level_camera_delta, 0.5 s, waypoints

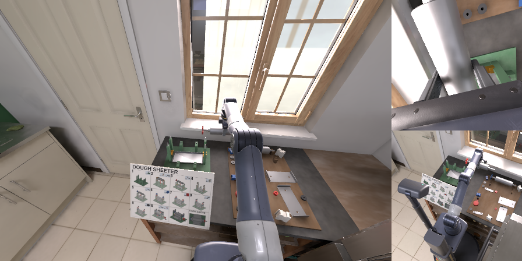R 193 555 706, 1 99 12, -8 12 -99, 56. Base. Camera 798, 0 62 79, 100 0 0

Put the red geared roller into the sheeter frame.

R314475474501498500490 B500500500
